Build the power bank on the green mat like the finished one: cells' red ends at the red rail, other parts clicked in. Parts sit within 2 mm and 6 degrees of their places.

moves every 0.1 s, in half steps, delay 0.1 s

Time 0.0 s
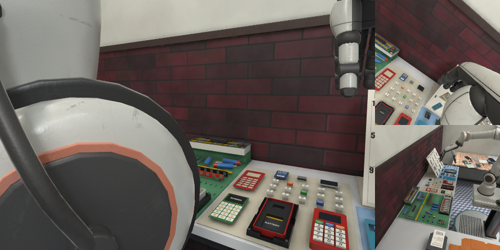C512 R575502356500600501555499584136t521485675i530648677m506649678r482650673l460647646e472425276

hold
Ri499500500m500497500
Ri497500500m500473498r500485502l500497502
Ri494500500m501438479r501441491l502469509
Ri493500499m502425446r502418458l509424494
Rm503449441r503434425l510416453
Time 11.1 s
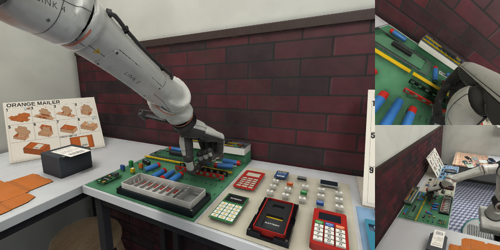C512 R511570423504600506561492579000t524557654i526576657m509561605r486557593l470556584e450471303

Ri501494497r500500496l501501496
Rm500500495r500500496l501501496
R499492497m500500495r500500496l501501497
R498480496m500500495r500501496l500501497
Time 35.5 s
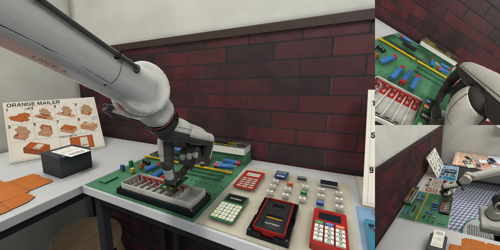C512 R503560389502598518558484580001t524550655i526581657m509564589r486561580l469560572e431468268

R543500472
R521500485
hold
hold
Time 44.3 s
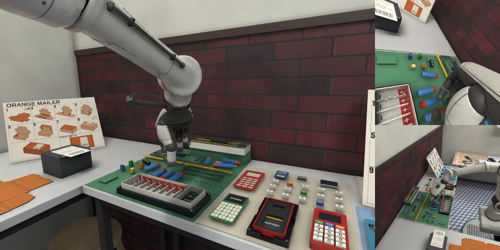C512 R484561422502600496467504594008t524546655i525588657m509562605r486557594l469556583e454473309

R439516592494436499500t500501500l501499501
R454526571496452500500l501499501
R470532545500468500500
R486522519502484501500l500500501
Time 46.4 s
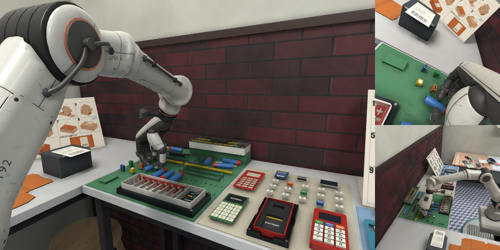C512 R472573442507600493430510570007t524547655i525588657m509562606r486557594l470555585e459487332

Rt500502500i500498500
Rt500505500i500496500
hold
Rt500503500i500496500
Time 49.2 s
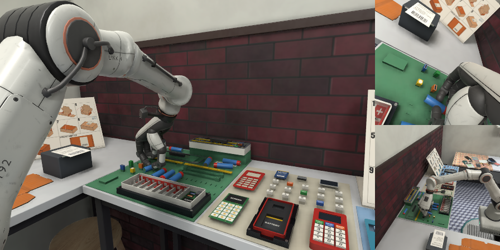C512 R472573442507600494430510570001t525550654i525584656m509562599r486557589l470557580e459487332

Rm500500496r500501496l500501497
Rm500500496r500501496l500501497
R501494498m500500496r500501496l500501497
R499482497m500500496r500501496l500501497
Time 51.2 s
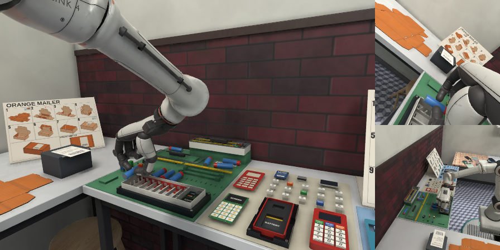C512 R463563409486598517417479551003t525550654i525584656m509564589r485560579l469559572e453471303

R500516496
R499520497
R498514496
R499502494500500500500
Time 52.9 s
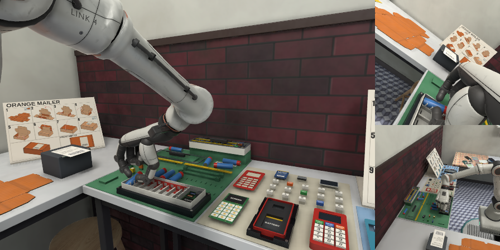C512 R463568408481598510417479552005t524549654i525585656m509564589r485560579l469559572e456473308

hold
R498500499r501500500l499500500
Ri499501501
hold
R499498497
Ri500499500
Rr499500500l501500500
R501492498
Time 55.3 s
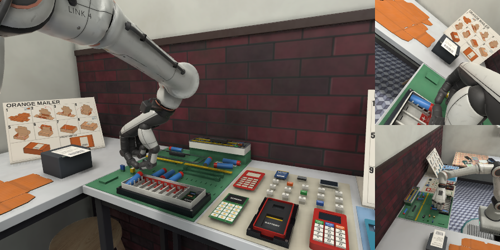C512 R467562414499600501416499554000t524555655i526576657m509561605r486557594l470555584e454474310

Rt500504500i500498500
R499502497t500500499
R499508497t501501498i501496498m500501498r500500498l500501499
R499512497m500500496r500500496l500501497
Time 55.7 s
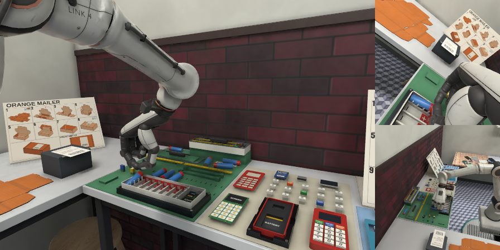C512 R467563414499600501416499554000t524556654i526574657m509561604r486557593l470555584e454474310

R499510497t501505498i501494497m500500496r500500496l501500496
R499510494t500502500i500498499m500500495r500500496l501501496
R499512494m500500496r500500496l501501497
R499514494t501505498i501496498m500501497r500501497l500501498
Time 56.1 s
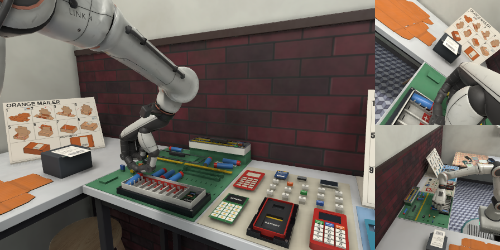C512 R466566414499600501416499554000t525556654i527574657m509562598r486557588l470557579e454474311

R499510494t501509496i502492496m500501496r500501497l500501497
R499498494t501509496i502492495m500500496r500501496l500501497
R500486496m500500496r500501496l500501497
R499476497m500500496r499501496l500501497
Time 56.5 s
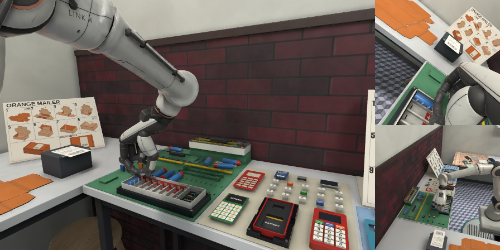C512 R466566413499600501416499554000t525557654i528573656m510562593r486558583l469558575e454474310

R499472497m500501497r499501497l500501497
R499478497m500501497r499502498
Rt500504499i499496498m500501496r500501497l500501497
Rt500500499i499499500m500501498r500502498l500501499
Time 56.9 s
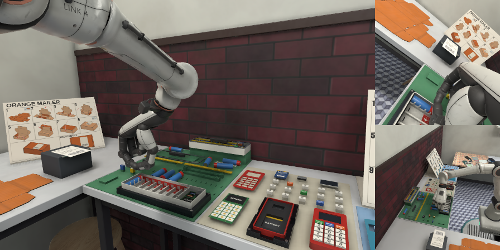C512 R466562413499600501416499554000t525557654i527573656m510564589r486560580l469559572e454473309

Rt500500499i500500499m500500503r500500502l501499502
Rm500499506r500499504l501498504
R507494500501500503500t500500499i500501499m500499506r500500504l501498504
R519490500504500505500t500496500i499506500m499499507r500500505l501498505
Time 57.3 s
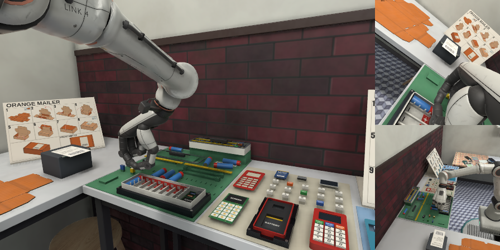C512 R466562413499600501416499553000t524556654i527574656m510563593r486559582l469558574e454473309

R542490500507500511500t500491501i499511501m499500506r500499505l500499504
R567494501510500518500t500491501i498511501m499501506l501497505
R585506503514500523500m500501505r500500503l501498504
R591520504515500526500r500500503l501499504
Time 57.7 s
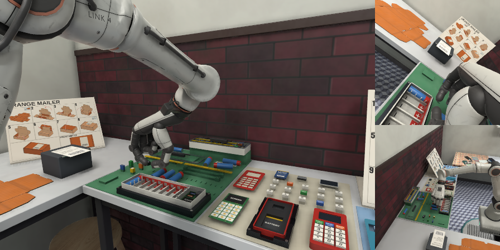C512 R479561415487599509416484553007t524547654i525587657m509563601r486559588l470555581e462477313

R578528503512500522500m500500502r500500503
R554530500508502514500m500499502r500500503l501501502
R526522500505502508500r500499502
R510510499t500501500m500499502r500499502
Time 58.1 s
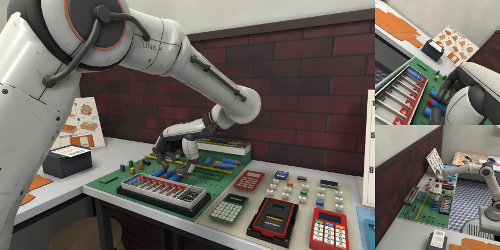C512 R491566416475595516420470551008t524546654i525588657m509562604r486558592l470555584e472483319

hold
Rr500499501
hold
R502504504
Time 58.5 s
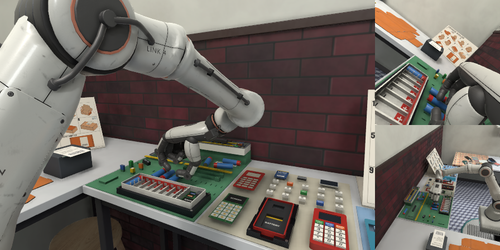C512 R491567416475595516420470551007t524547654i525588657m509562605r486557594l470556584e473484319

R508514514501498498500
R508522517
R505526510
R502518501
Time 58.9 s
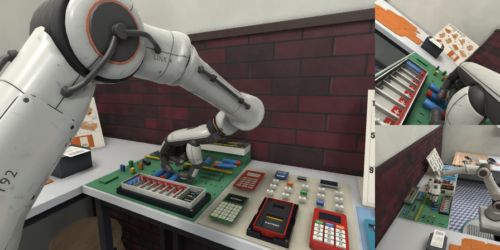C512 R493571419475596516419471551007t524547654i525588657m509562605r486557594l470556584e475487322

hold
hold
hold
Rt501504501i501496500
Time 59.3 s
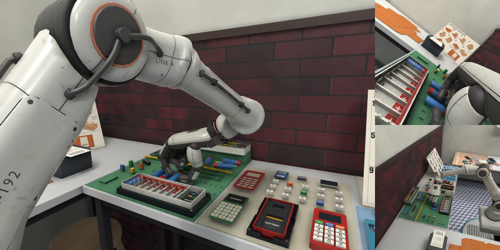C512 R493572419476596516419471551006t524547654i525588657m509562605r486557594l470556584e475487322

Rt500504500
Rt500504500i501496500
Rt500499500i500496500
Rt500500499i500499499
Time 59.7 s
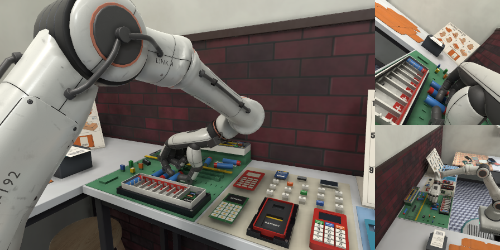C512 R493572419476596516419471551002t524550655i526584657m509562605r486557594l470556584e475487322

Rt500503498i500497498m500500497r500500497l500500498
Rt501507497i501495497m500499495r500500496l500500496
Ri501494497m500500495r500500496l501500496
Rt501508497i501492497m500500495r500500496l501501496
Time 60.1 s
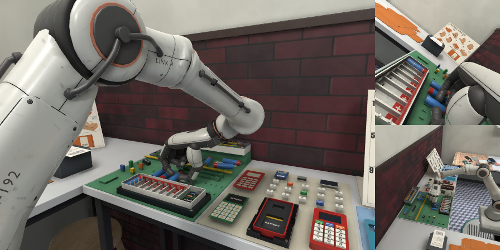C512 R493572419476596516419471551001t524549655i526583657m509561600r486557590l470556581e475487322

Rm500500496r500500496l501501496
Rm500500496r500501496
Rm500500496r500501496l500501497
Rm500500496r499501496l500501497
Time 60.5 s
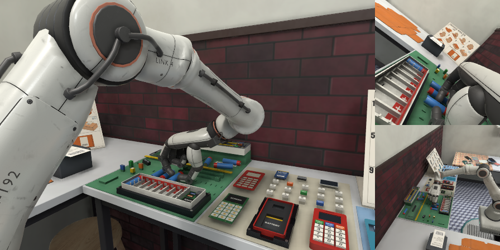C512 R493572419476596516419471551002t524549655i525583657m509562595r487557585l470557576e475487322

R500494500m500500496r499501496l500501497
R498482499
R490464494m500502498r500502498l500501498
R476446485501500498500
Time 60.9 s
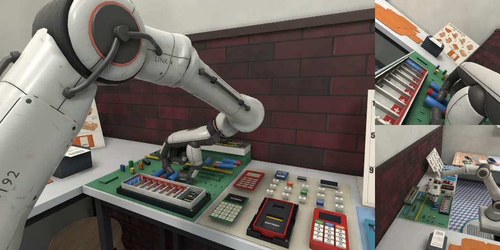C512 R492569419476596517419471551002t524549655i525583657m509562591r486559581l469558573e474485321

R455448474502500497500m500502498r500502499l500501499
R430464464503500495500
R418482457501500494500
R418492457501500494500
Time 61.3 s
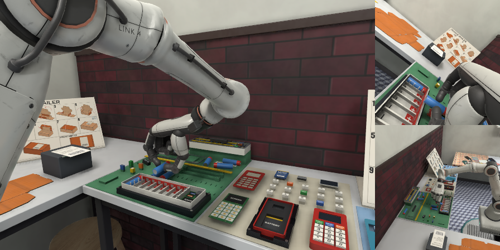C512 R479561412480596518418473551003t524549655i525583657m509564589r486560580l469559572e462476310

R431502463502498497500
R453508473
R478510486500500500500
R491504495
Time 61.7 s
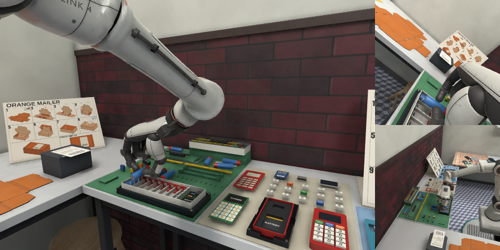C512 R468563406482596520417474550003t524549655i525583657m509564589r486560580l469559572e455472303

hold
hold
R503502499501498503500
R502508497
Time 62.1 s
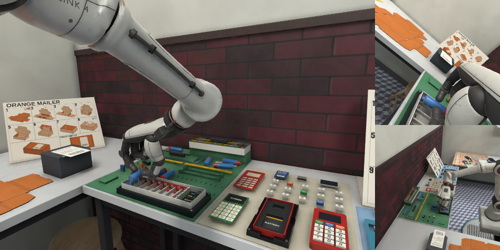C512 R468563406481596519417474550003t524549655i525583657m509564589r486560580l469559572e456472303

R502518497
R499522497
R498516496
hold
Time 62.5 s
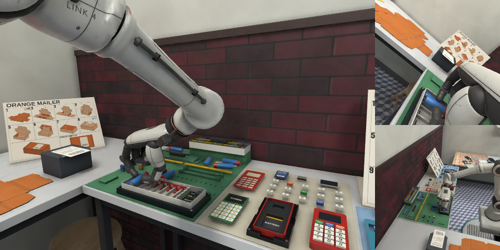C512 R468567406480596519417473549003t524549655i525583657m509564589r486560580l469559572e457473305

R499498494499500502500
R498500496496500502500
R500502500492500505500
R500502500491498506500
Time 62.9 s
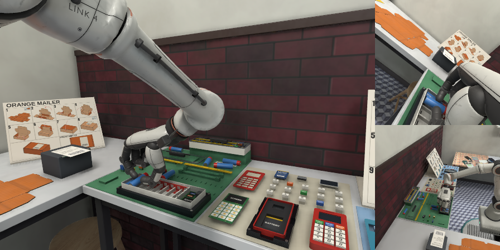C512 R467568406478596516418473550003t524549655i525583657m509564589r486560580l469559572e457473306

R501502498493500503500
R501502498496500502500
R500502500
R500502500500500500500t501506497i501494497
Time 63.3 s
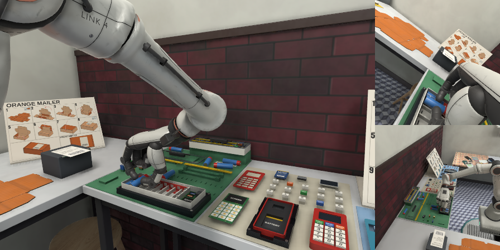C512 R468568406476596513418473551003t524549655i525583657m509564589r486560580l469559572e459474308

Rt500502499i500498499
R499500497t500499500i500501500
Ri500502500
Rt500498500
